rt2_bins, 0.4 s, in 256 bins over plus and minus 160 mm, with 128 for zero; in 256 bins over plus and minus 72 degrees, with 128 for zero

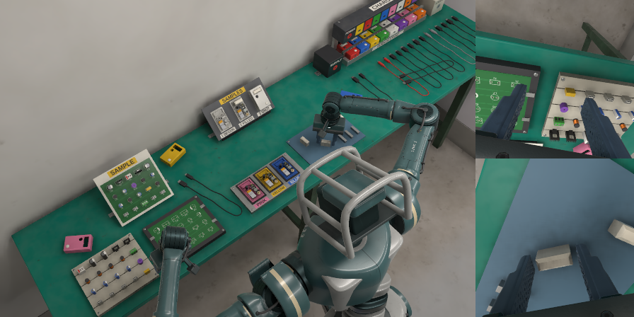R 445 -360 30, -1 0 -100, 76 65 -1, 46. L 344 392 133, 22 14 -97, -1 99 14, 60. Base. Camera -282 543 1474, 49 -33 -81, -60 -80 -3

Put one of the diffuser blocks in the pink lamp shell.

0 128 128 128 128 128 128 180 128 128 128 128 128 128 115 128 128 128
